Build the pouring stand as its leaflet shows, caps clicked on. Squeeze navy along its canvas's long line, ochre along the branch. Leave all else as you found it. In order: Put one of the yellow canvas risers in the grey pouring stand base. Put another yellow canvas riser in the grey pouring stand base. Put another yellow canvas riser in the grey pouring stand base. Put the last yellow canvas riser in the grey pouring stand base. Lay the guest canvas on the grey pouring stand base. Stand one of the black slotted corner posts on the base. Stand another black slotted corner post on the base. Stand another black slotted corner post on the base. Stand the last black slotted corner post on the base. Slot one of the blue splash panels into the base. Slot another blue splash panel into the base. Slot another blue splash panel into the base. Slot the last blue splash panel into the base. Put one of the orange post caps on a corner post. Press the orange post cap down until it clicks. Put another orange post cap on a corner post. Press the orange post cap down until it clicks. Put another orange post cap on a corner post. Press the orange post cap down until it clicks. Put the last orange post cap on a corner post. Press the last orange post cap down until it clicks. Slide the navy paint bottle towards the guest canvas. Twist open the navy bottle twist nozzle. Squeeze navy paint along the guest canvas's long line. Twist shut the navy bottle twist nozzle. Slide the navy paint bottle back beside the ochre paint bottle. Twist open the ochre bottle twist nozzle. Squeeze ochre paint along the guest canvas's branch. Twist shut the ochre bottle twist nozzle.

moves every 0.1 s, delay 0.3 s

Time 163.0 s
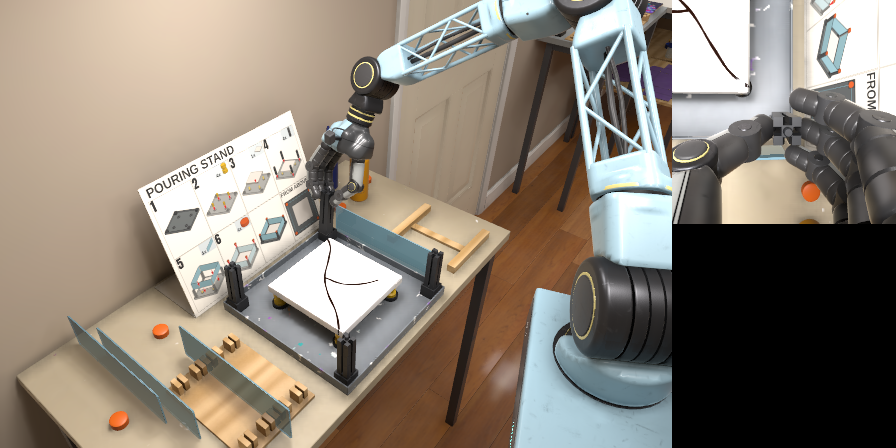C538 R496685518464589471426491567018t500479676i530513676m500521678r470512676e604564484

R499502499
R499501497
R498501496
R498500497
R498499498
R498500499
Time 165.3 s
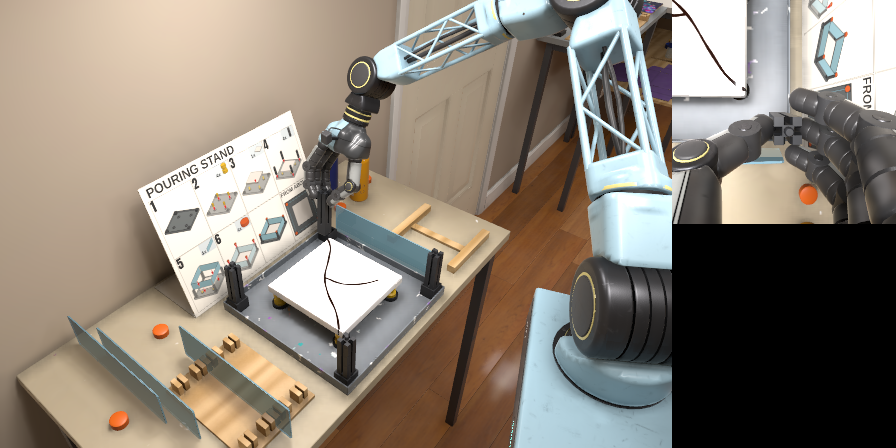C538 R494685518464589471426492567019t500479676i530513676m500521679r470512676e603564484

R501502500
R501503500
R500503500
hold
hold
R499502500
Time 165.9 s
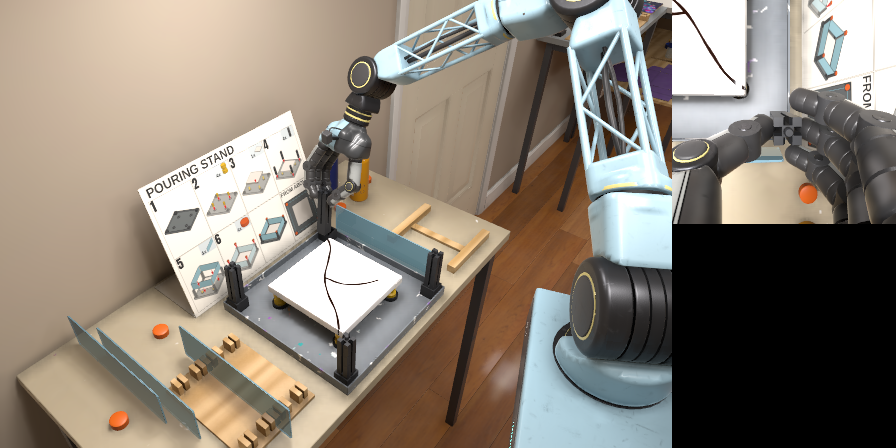C538 R494685518464589471426491567018t500479676i530513676m500521678r470512676e603564484

R499501501
hold
R500500500
R501499500
hold
R500500500
hold
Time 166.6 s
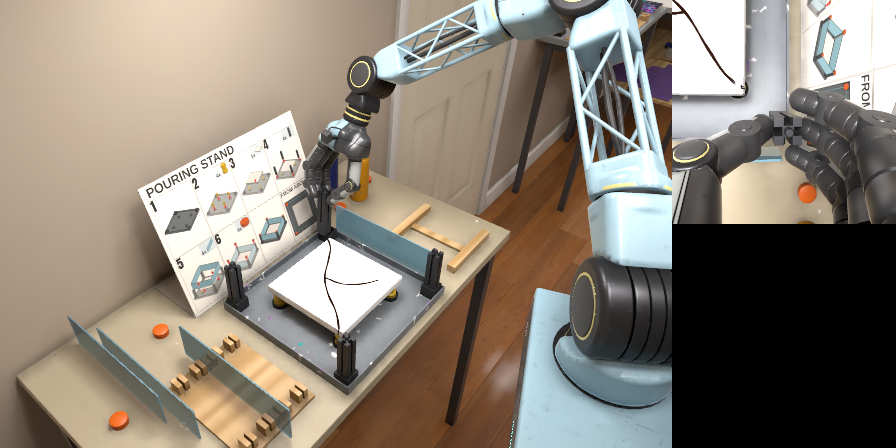C538 R494685519464589471426492567019t500479676i530513676m500521678r470512676e602564484

hold
R500498500
R500495500
R500494500
hold
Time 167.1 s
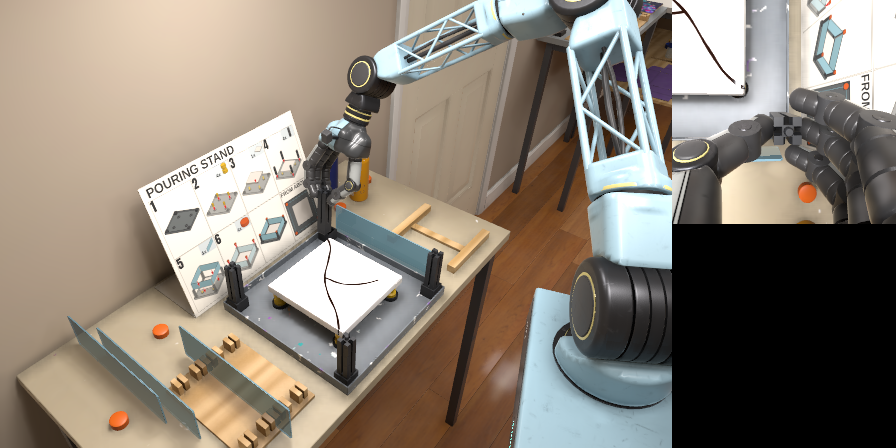C538 R494685519464589471426492567019t500479676i530513676m500521679r470512676e602564484

hold
hold
hold
R502501499499500500500
R504503499
R503504500
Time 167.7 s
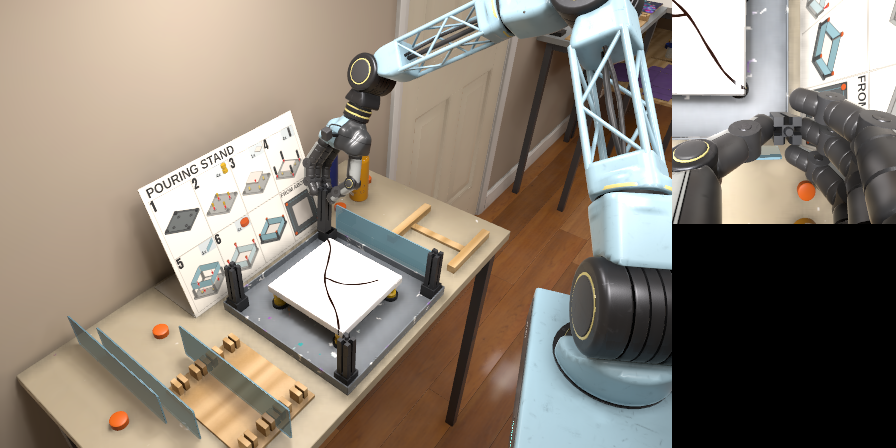C538 R494683519464589471426492567019t500479676i530513676m500521679r470512676e603564484

R501505500
R500505500
R500506500
R500500500
hold
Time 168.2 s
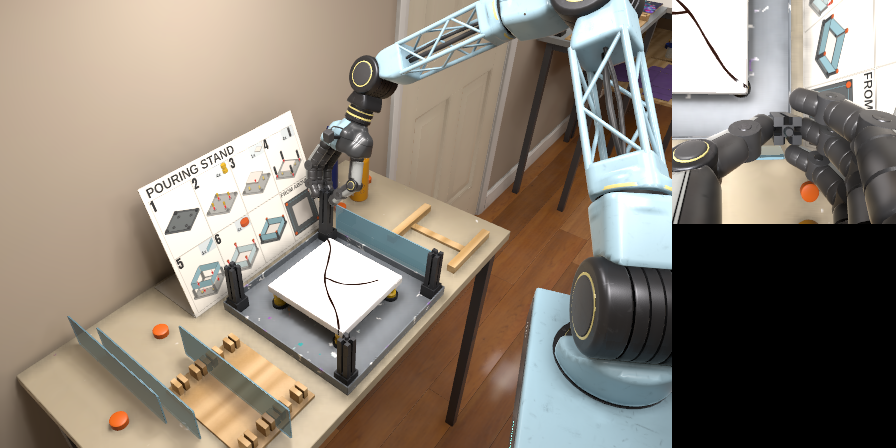C538 R495685519464588470426492567019t500479676i530513676m500521678r470512676e603564485

hold
hold
hold
hold
hold
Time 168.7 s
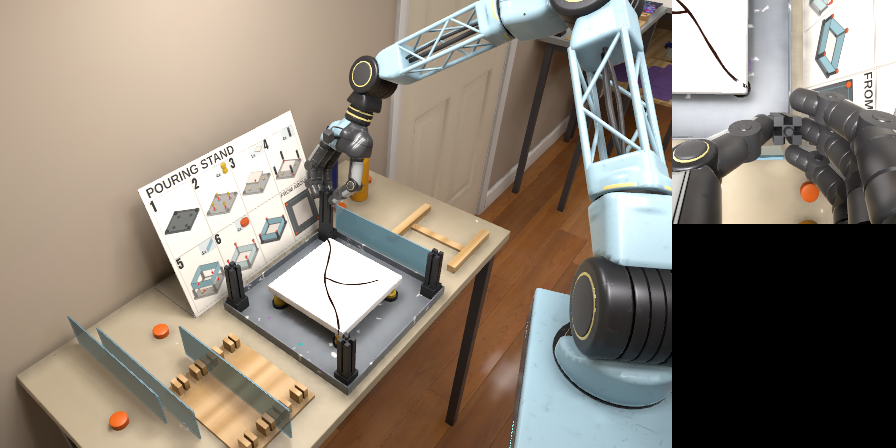C538 R495685519464588470426492567019t500479676i530513676m500521678r470512676e603565485

R500501499
R500502499
hold
R500502500
R500503500
R500502500
R499501500
R499501499
R500500499
R501499499
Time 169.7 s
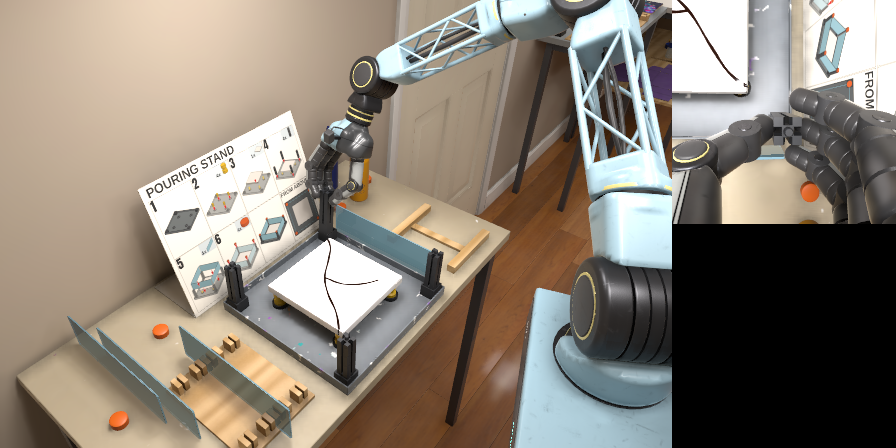C538 R495685519464588470426492567018t500479676i530513676m500521678r470512676e603565485

R501500499
R500500499
R499499499
R498500499
R499501500
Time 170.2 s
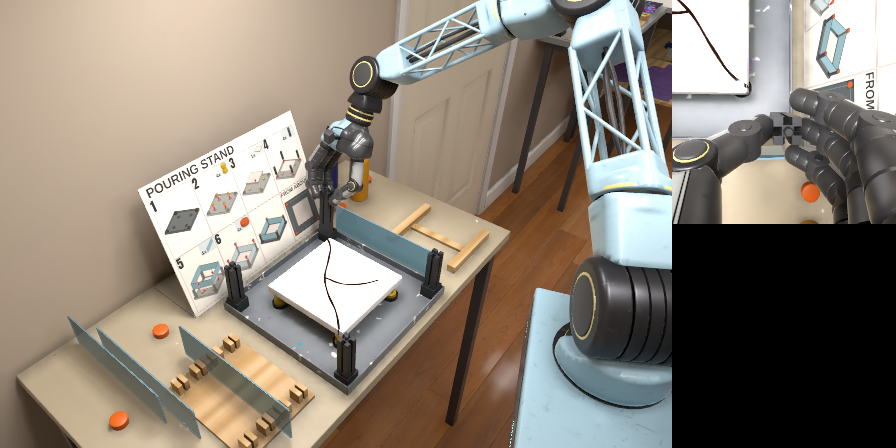C538 R496685518464588470426492567019t500479676i530513676m500521678r470512676e603564484

R500502500
R500503500
R500503500
hold
R500501500
